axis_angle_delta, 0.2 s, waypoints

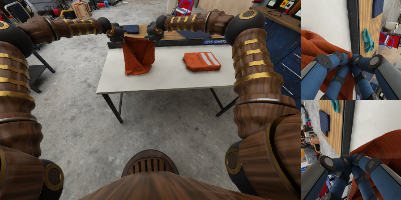R 1059 -99 307, 80 15 -57, -53 62 -58, 3, tips 0 -9 180, 11 1 182, -2 13 181, -8 2 182. L 1061 162 306, 81 -15 -57, 52 63 57, 9, tips 0 11 180, 15 -2 181, 0 -17 182, -12 -1 183. Base. Head -5 55. Camera 112 -6 706, 57 -5 -82, -9 -100 0

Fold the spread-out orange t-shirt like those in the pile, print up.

right position: 0.1 -0.4 0.0; rotation: -0.62 -0.77 0.15 0.4; gripper: 0.0; thumb: 0.0 3.3 -2.5; index: -5.0 -0.1 -4.1; middle: 0.2 -4.8 -4.0; ring: 4.8 -0.1 -4.1
left position: 0.0 0.7 0.0; rotation: 0.38 -0.56 0.74 0.6; gripper: 0.0; thumb: 0.0 -0.4 -0.3; index: -0.8 0.3 -0.4; middle: 0.0 0.9 -0.4; ring: 0.9 0.1 -0.5
base: 0.0 0.0 0.0
head: -0.1 0.1
